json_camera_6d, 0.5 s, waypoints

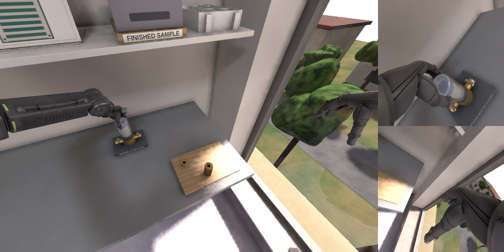R 360 0 359, 0 72 69, -6 -69 72, 81, tips 13 -10 103, 18 89 104, 3 90 105, -11 90 102, -24 88 86. L -307 -14 663, -1 73 68, 14 67 -72, 46, tips 13 -10 104, 20 -69 105, 5 -68 105, -8 -34 50, -18 -33 45. Base. Camera 1412, 0 -72 -69
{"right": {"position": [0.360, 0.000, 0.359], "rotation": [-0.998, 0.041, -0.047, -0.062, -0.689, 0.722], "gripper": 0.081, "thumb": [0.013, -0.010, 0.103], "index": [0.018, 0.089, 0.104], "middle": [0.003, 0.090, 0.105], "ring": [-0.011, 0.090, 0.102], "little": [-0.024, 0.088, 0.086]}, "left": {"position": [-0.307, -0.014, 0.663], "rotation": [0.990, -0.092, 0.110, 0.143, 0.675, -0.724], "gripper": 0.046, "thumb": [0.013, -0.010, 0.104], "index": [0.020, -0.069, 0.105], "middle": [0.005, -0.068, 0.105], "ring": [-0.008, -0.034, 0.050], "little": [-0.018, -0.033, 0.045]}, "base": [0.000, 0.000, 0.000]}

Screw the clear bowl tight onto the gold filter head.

{"right": {"position": [0.361, 0.000, 0.360], "rotation": [-0.998, 0.042, -0.045, -0.062, -0.687, 0.724], "gripper": 0.081, "thumb": [0.013, -0.010, 0.103], "index": [0.018, 0.089, 0.104], "middle": [0.003, 0.090, 0.105], "ring": [-0.011, 0.090, 0.102], "little": [-0.024, 0.088, 0.086]}, "left": {"position": [-0.308, -0.014, 0.663], "rotation": [0.591, 0.560, -0.581, -0.807, 0.402, -0.433], "gripper": 0.031, "thumb": [0.013, -0.022, 0.103], "index": [0.019, -0.061, 0.104], "middle": [0.005, -0.061, 0.104], "ring": [-0.008, -0.034, 0.048], "little": [-0.018, -0.034, 0.043]}, "base": [0.000, 0.000, -0.001]}
